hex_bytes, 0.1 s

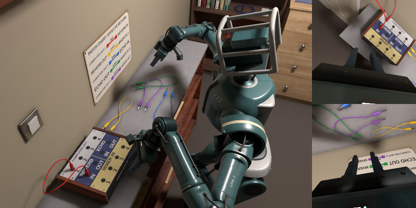R -14 839 1193, -49 85 19, -36 0 -93, 36. L -89 834 574, -53 84 -7, -13 -1 99, 36. Base. Camera 1078, 0 69 72, 100 1 0

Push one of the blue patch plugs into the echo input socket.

800800800800800800AD4800800800800800800AD47E97C17FF
